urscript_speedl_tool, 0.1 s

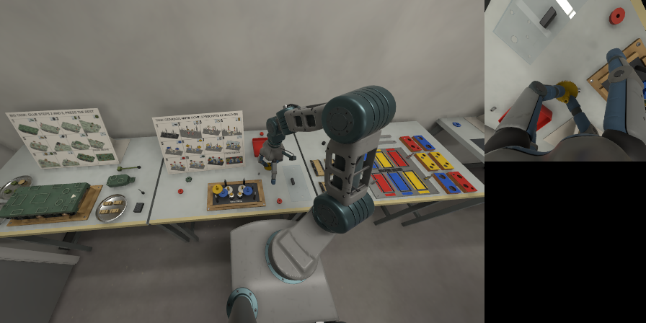R 136 671 459, 0 100 1, -99 0 -10, 8, tips 0 -13 157, 101 0 154, 0 14 157, -101 0 154. Base. Camera 755, 0 82 58, 100 0 0

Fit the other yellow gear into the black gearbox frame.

speedl(in_tool([0.173, 0.162, -0.057, 0.00, 0.00, 0.00]), a=5)
rq_move(255)
set_thumb([0.000, 0.000, 0.000])
set_index([0.000, 0.000, 0.000])
set_middle([0.000, 0.000, 0.000])
set_ring([0.020, 0.000, 0.010])
set_base([0.000, 0.000, 0.00])
